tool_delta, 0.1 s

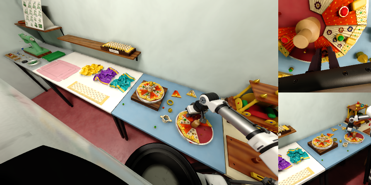R 360 603 321, -1 99 11, -100 0 -9, 17. Base. Camera 1448, 0 74 67, 100 0 0

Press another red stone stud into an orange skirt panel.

R500500500500500500509 B500500500
